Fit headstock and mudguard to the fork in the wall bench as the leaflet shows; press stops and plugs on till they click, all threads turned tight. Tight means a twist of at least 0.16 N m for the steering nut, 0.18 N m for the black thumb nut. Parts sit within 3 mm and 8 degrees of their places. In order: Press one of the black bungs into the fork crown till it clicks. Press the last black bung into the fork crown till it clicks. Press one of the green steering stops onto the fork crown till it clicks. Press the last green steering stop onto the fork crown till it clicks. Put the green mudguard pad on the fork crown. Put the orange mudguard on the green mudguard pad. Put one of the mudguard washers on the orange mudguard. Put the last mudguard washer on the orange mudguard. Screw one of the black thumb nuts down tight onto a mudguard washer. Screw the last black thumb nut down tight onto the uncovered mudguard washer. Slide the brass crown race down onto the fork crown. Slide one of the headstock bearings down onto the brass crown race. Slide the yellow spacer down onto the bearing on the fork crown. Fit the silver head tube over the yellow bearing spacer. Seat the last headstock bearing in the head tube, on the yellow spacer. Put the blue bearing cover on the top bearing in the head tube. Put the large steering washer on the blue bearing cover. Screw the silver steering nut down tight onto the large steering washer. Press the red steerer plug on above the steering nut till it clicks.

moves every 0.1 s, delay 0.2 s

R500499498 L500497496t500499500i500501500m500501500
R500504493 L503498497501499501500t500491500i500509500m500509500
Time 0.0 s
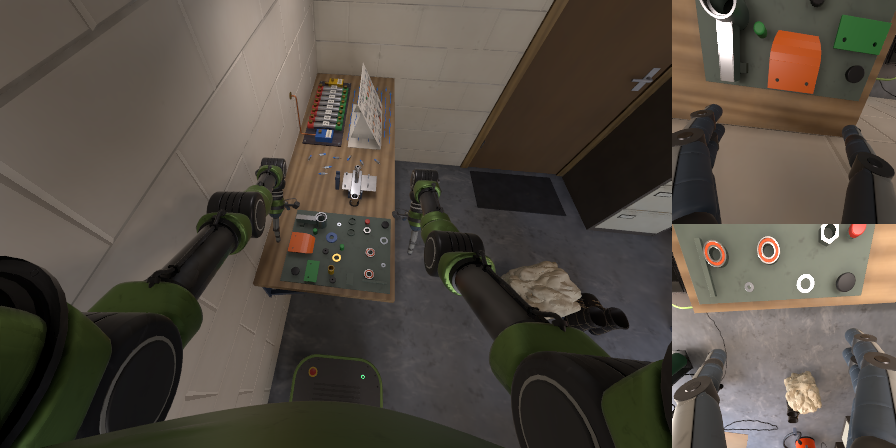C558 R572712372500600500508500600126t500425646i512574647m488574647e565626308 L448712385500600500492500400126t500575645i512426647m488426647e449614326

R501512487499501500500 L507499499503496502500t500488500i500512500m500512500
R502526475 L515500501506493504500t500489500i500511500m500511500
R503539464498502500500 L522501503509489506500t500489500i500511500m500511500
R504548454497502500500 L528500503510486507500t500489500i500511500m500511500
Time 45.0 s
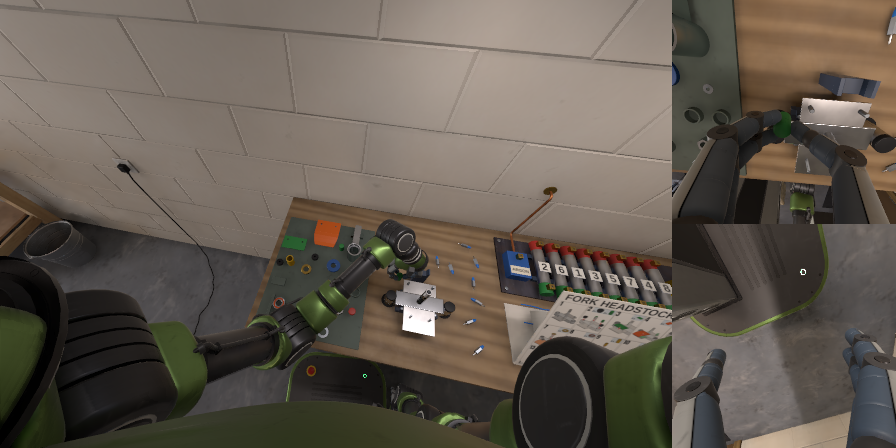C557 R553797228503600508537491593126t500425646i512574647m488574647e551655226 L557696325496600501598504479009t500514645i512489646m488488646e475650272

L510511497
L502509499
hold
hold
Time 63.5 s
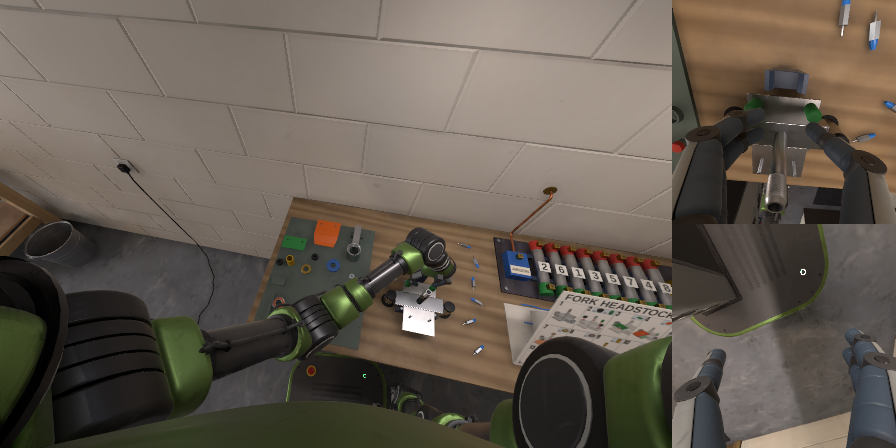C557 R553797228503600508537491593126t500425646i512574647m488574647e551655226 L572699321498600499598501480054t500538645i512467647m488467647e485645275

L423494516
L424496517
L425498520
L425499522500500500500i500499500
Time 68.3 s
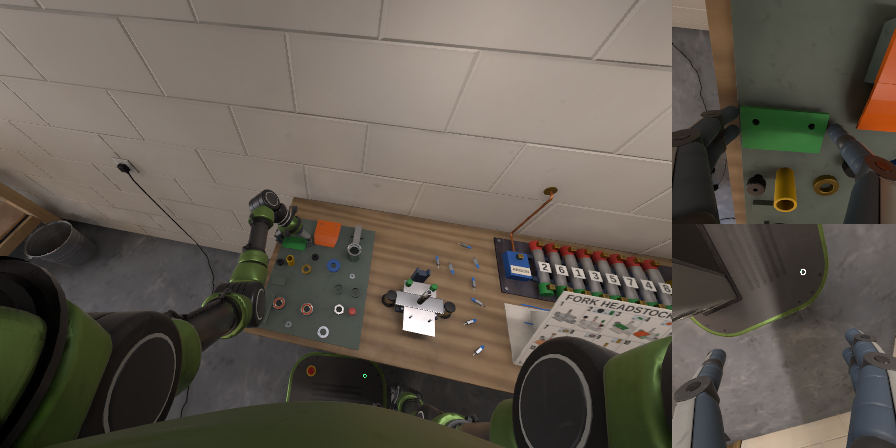C557 R554797228503600508537491593126t500425646i512574647m488574647e552655226 L461720370500600500598500480098t500558645i512443647m488443647e447648288

Lt500495500i500504500m500505500
Lt500499500i500504500m500501500
Li500499500
Lt500488500i500507500m500509500
Lt500476499i500516500m500518500
Lt500467496i500524499m500525499
Li500524499m500525499
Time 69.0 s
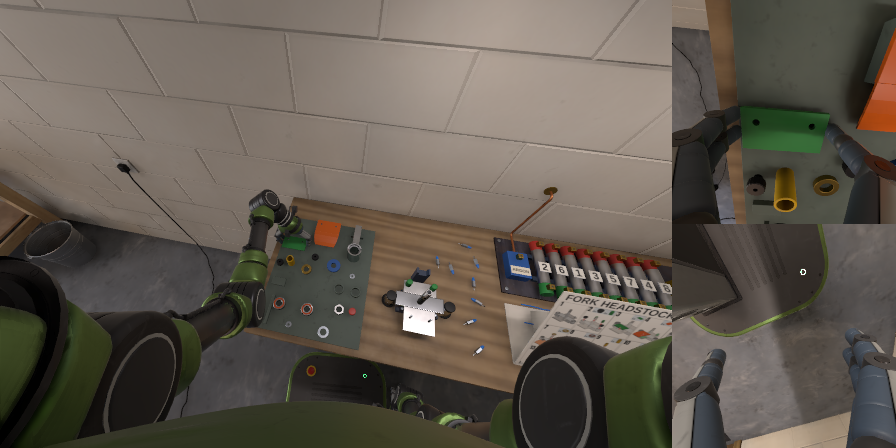C557 R554797228503600508537491593126t500425646i512574647m488574647e552655226 L461720370500600500598500480090t500554645i512447647m488447646e447648288

L500497499t500468495i500526498m500528498
L500492499t500469496
L505485496
L512477491
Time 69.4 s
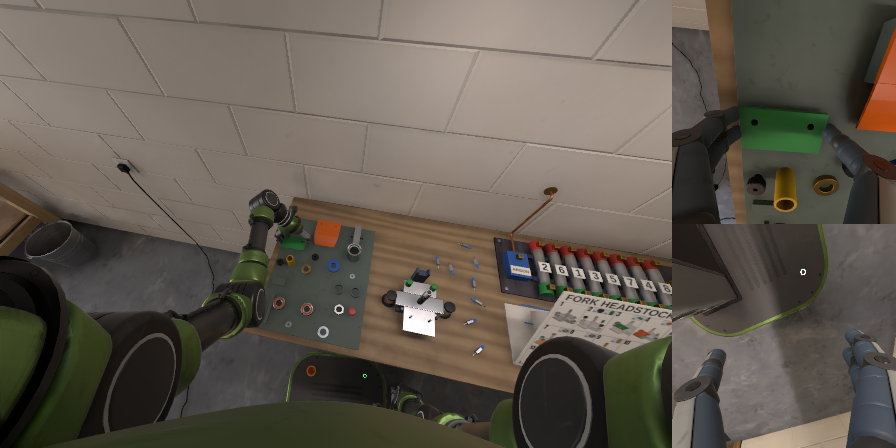C557 R554797228503600508537491593126t500425646i512574647m488574647e552655226 L461720370500600500598500480086t500550645i512447647m488447646e447648288

L525472482
L537470472
L548472465
L554475460
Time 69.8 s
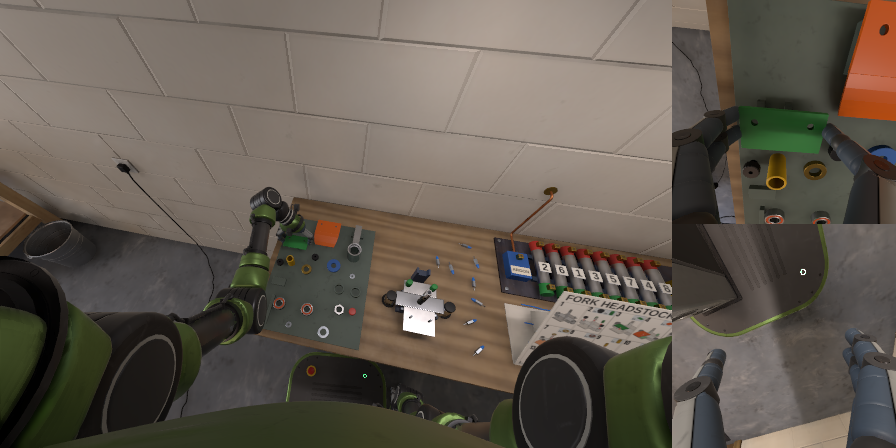C558 R554797228503600508537491593126t500425646i512574647m488574647e552655226 L464715368500600500598500480086t500550645i512447647m488448646e448649285

L556479458
L557482458
L557484457
L558486457
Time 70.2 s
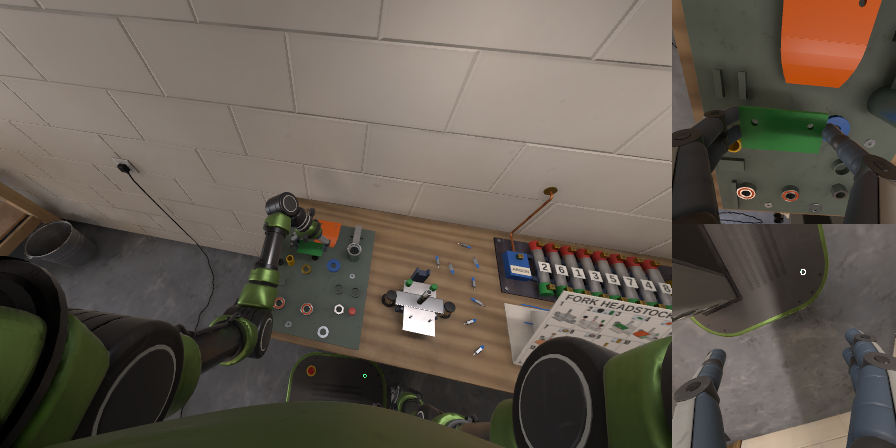C557 R554797228503600508537491593126t500425646i512574647m488574647e551655226 L481706356499600500598501480086t500550645i512447647m488448646e451653275

L558487457
L558488457
L558489457
L558490457
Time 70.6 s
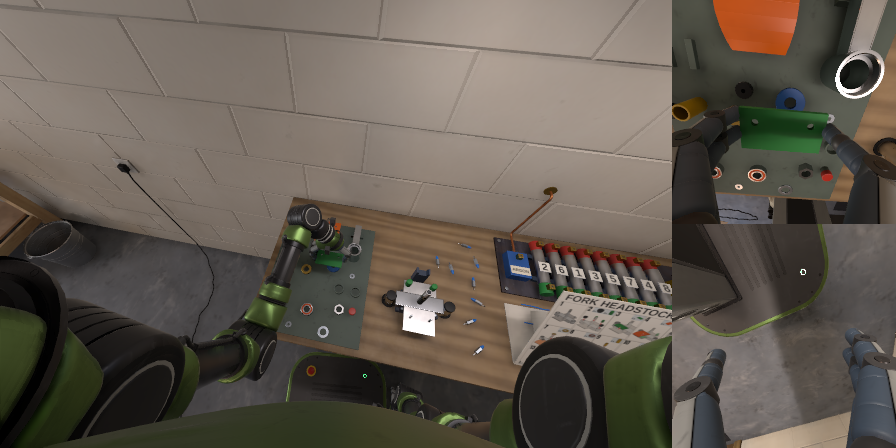C557 R554797228503600508537491593126t500425646i512574647m488574647e551655226 L499702343499600500598501480086t500550645i512447647m488448646e454655266

L558491456
L559492456
L559492456
L559493456499501499500
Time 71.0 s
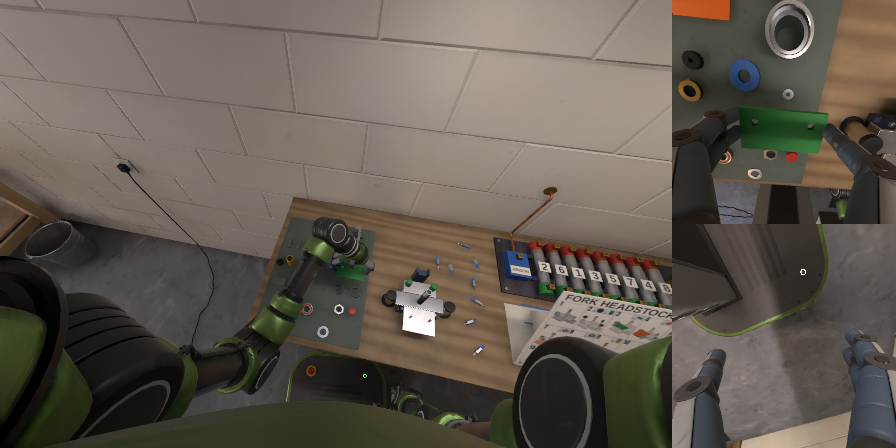C557 R554797228503600508537491593126t500425646i512574647m488574647e551655226 L515700332499600500598501480086t500550645i512447647m488448646e455656261

L559493457
L559494457
L559496457
L558497456
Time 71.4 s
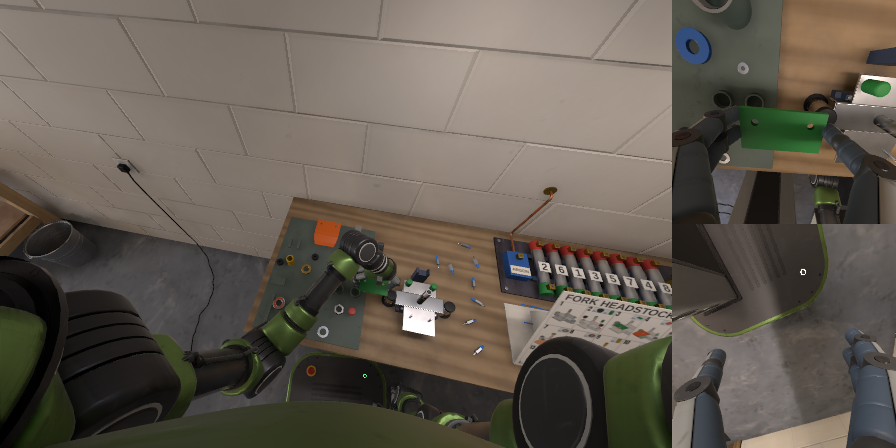C557 R553797228503600508537491593126t500425646i512574647m488574647e551655226 L535697317499600500598500479086t500550645i512447647m488448646e458656260

L558498456
L558501456
L554504459
L546508465
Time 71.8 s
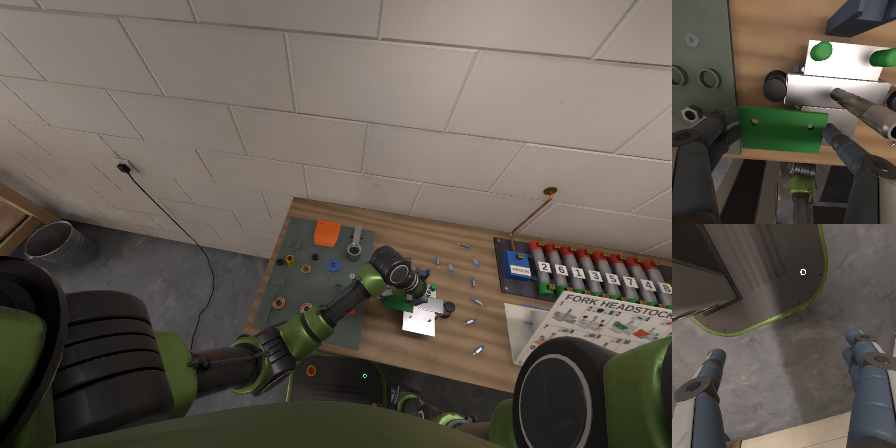C557 R553797228503600508537491593126t500425646i512574647m488574647e551655226 L553696304499600499598501479086t500550645i512447647m488448646e464655261

L533511475
L519513485
L508512493
L502509497
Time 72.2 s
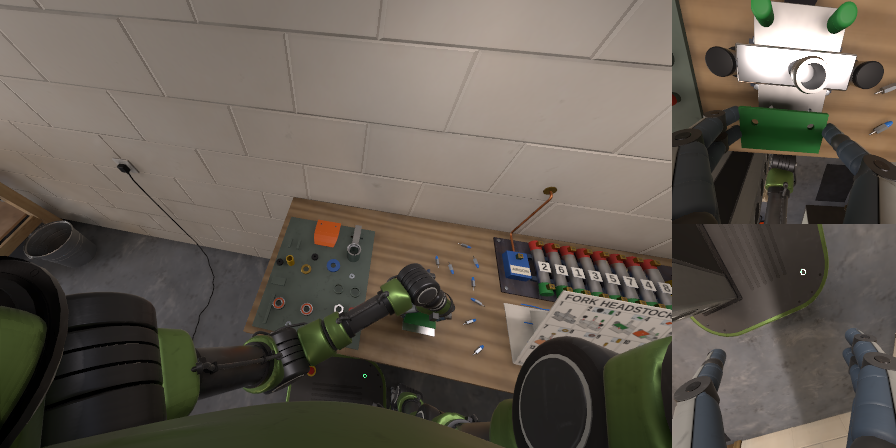C557 R553797229503600508537491593126t500425646i512574647m488574647e551655226 L567699294499600499598500479086t500550645i512447647m488448646e472653261

L500505499
L499503499
hold
hold
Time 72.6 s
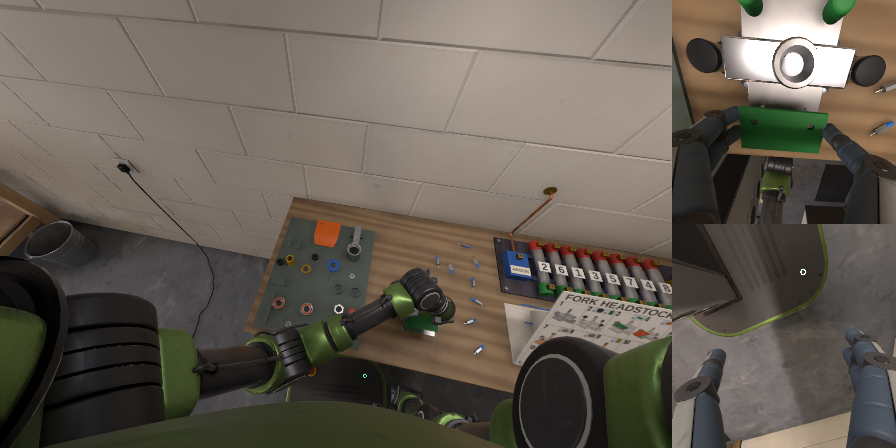C557 R553797228503600508537491593126t500425646i512574647m488574647e551655226 L569702293500600499598500479086t500550645i512447647m488448646e473652261

L499500500
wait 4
L498499500
hold
hold
hold
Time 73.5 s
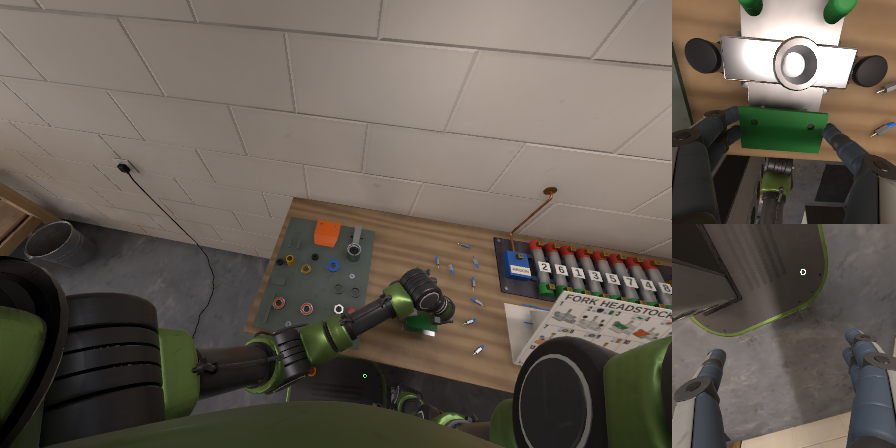C557 R553797228503600508537491593126t500425646i512574647m488574647e551655226 L568702293500600499598500479086t500550645i512447647m488448646e473652261

hold
L500503500501499500500
L500506500
L500508500
L500508500
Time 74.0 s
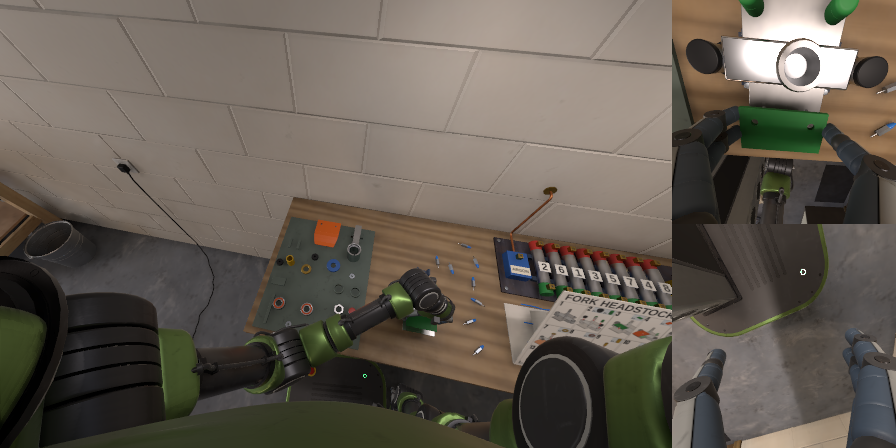C557 R553797228503600508537491593126t500425646i512574647m488574647e551655226 L568702294500600499598500479086t500550645i512447647m488448646e473653261

hold
hold
L499502499
hold
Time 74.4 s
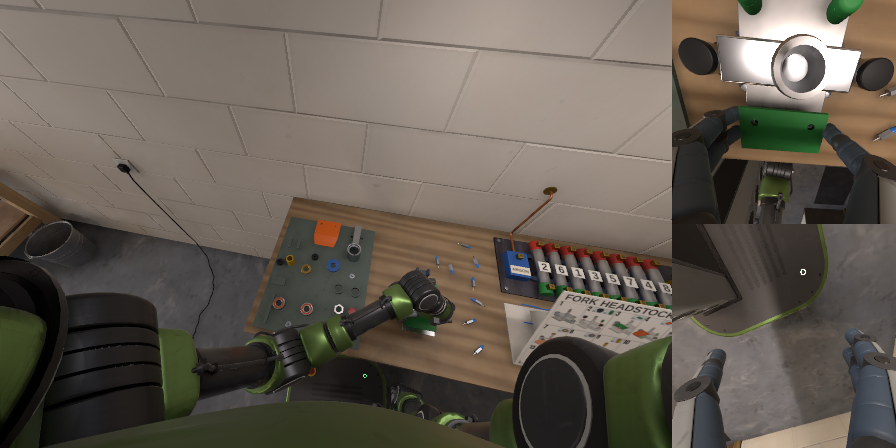C557 R553797228503600508537491593126t500425646i512574647m488574647e551655226 L569705294500600500598500480086t500550645i512448647m488448646e473653261

hold
hold
L499508500
L499516500
L499518500
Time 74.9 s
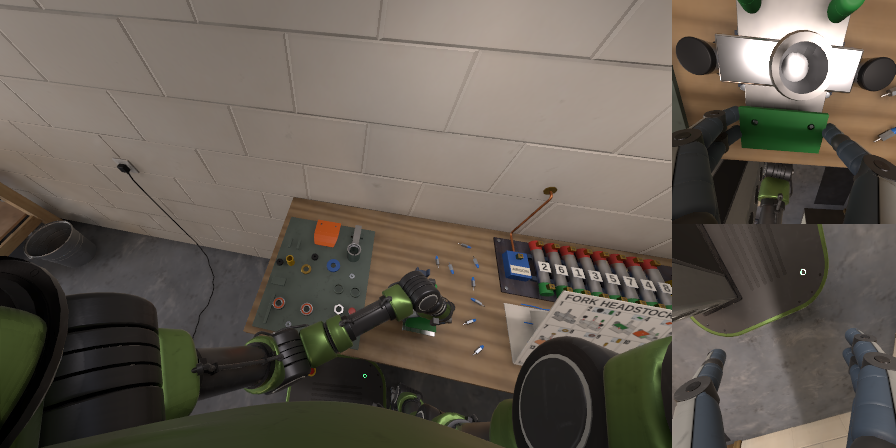C557 R553797228503600508537491593126t500425646i512574647m488574647e551655226 L569705294500600500598500480086t500550645i512448647m488448646e473653261

L499514499
hold
hold
hold
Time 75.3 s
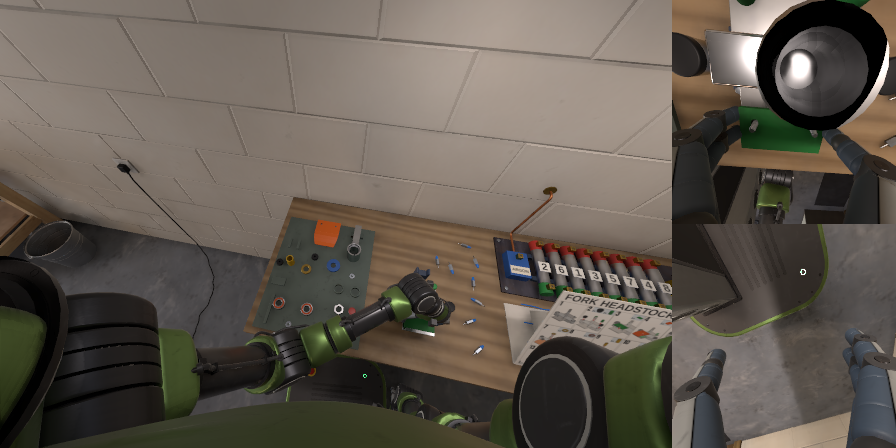C557 R553797228503600508537491593126t500425646i512574647m488574647e551655226 L569710294500600500598500480086t500550645i512447647m488448646e473653261

hold
L499499500t500476498i500520499m500521499
L499498500t500492500i500507500m500507500
L499497500t500501500i500499500m500499500
L499494500t500502500i500498500m500498500
L499486499t500503500i500497500m500497500
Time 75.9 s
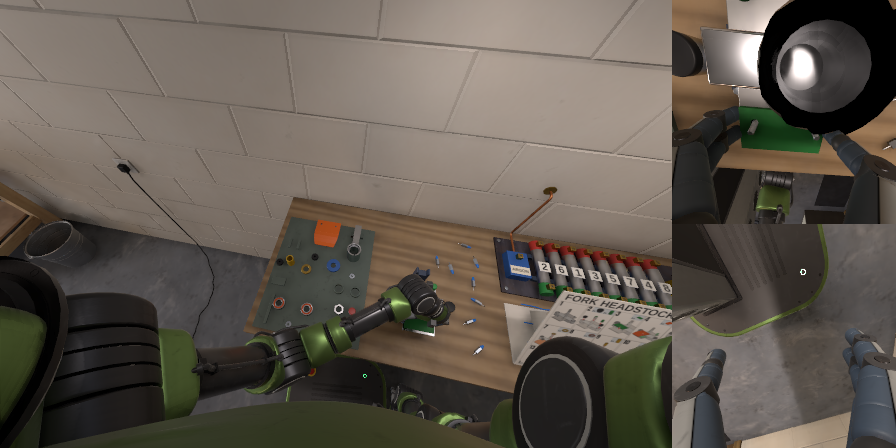C557 R553797228503600508537491593126t500425646i512574647m488574647e551655226 L569711294500600500598500480086t500550645i512447646m488447646e473653261

L496477501t500503500i500496500m500496500
L483469509t500513500i500489500m500489500
L467465519t500511500i500492500m500493500
L452470530t500508500i500496500
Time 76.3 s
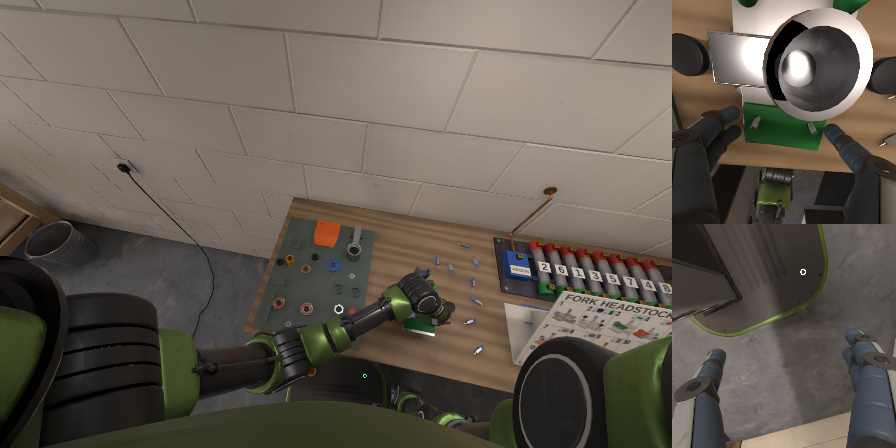C557 R553797228503600508537491593126t500425646i512574647m488574647e551655226 L569709294500600500598500480092t500554645i512445646m488445646e473653261

L443477537
L438485543
L438490546
L439494549
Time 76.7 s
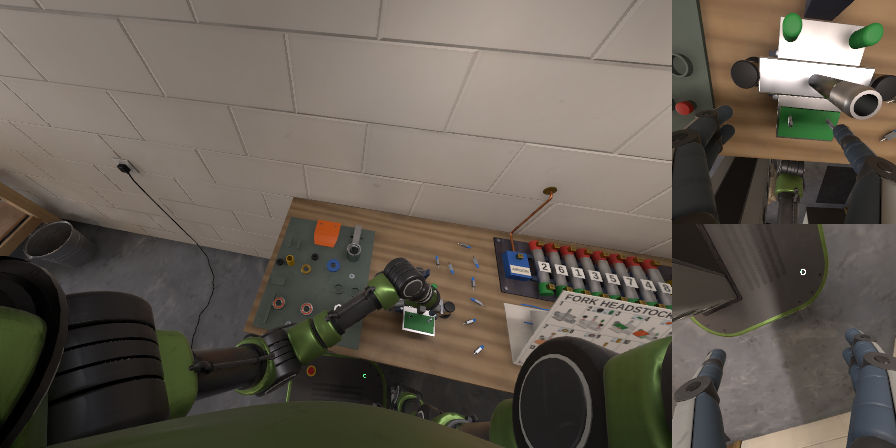C557 R553797229503600508537491593126t500425646i512574647m488574647e551655226 L557698301500600500598500480110t500564645i512437647m488437646e466654260

L441496551
L443498553
L445499555
L447501557
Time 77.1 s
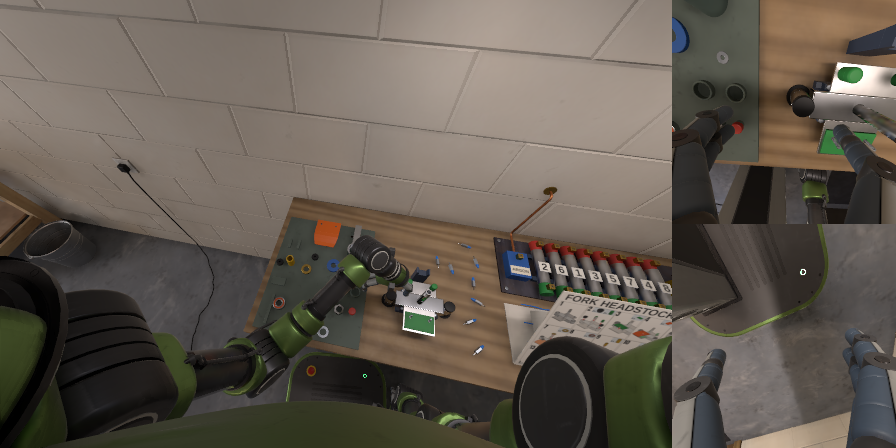C557 R553797228503600508537491593126t500425646i512574647m488574647e551655226 L541696314501600500598499480110t500564645i512437647m488437646e460655261

L449502559
L452503561
L454504562
L456505564
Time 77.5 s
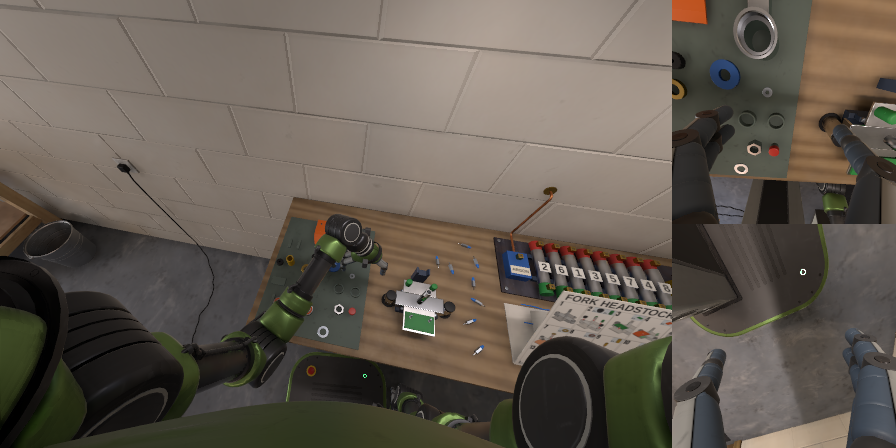C557 R553797228503600508537491593126t500425646i512574647m488574647e551655226 L522696333501600500598499480110t500564645i512437647m488437646e459655265

L458506565
L461507567
L464509568
L467511569
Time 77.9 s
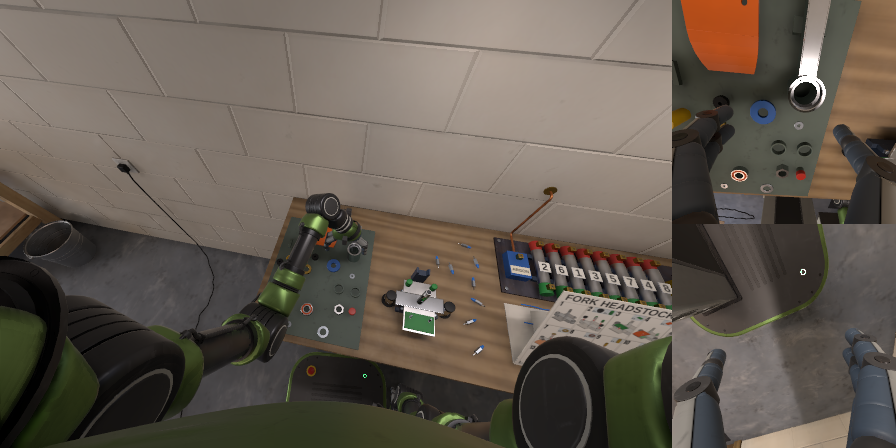C557 R553797228503600508537491593126t500425646i512574647m488574647e551655226 L510697350500600500598500480110t500564645i512437647m488437646e459652277

L469513567
L475515558
L481517546
L488516528
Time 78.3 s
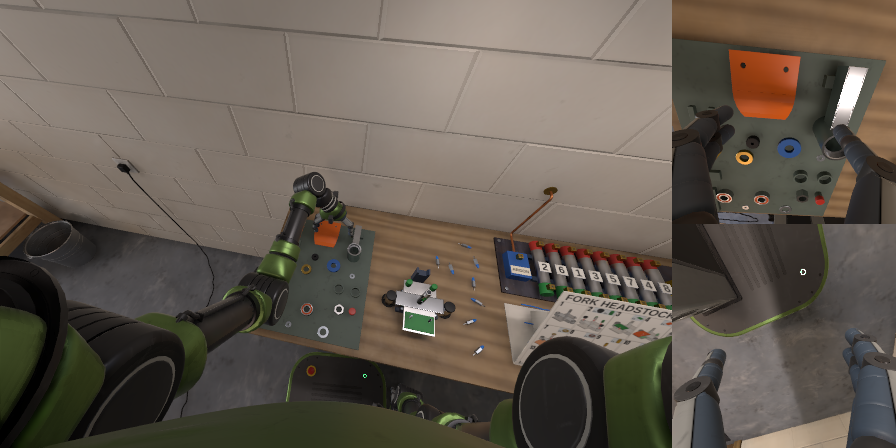C557 R553797228503600508537491593126t500425646i512574647m488574647e551655226 L500701371500600499598500480110t500564645i512437647m488437646e460644294

L494515514
L498511504
L500507501
hold
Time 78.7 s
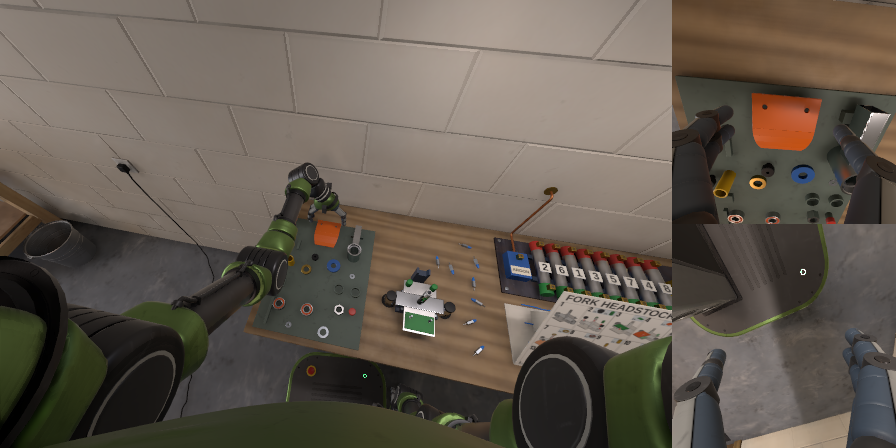C558 R553797228503600508537491593126t500425646i512574647m488574647e551655225 L493706385500600499598500480110t500564645i512437647m488437646e459637305

L500502499
hold
hold
hold
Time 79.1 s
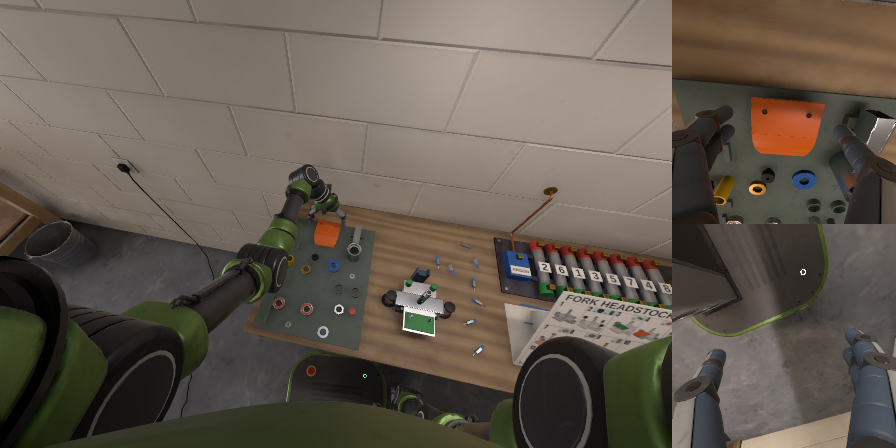C557 R553797228503600508537491593126t500425646i512574647m488574647e551655226 L493708386500600500598500480110t500564645i512437647m488437646e459636306

hold
hold
hold
L500499498
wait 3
L500499499
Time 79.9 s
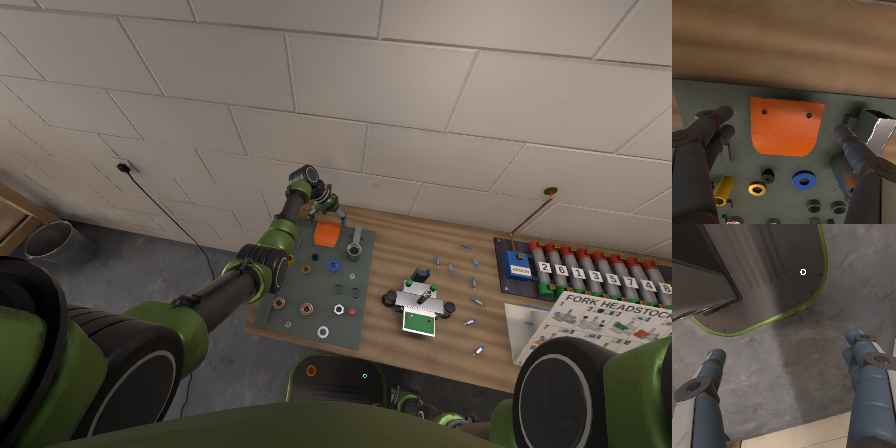C558 R553797228503600508537491593126t500425646i512574647m488574647e551655226 L493709386500600500598500480110t500564645i512437647m488437646e459637306

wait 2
L501506499
L502513498
L502519498
L502520498
L501516499
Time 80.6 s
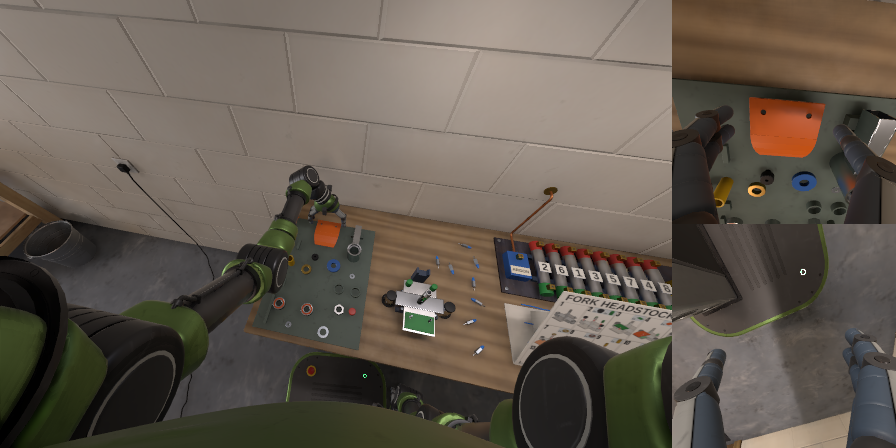C557 R553797228503600508537491593126t500425646i512574647m488574647e551655226 L494710386500600500598500480110t500564645i512437647m488437646e460636306

L500511499
hold
hold
hold
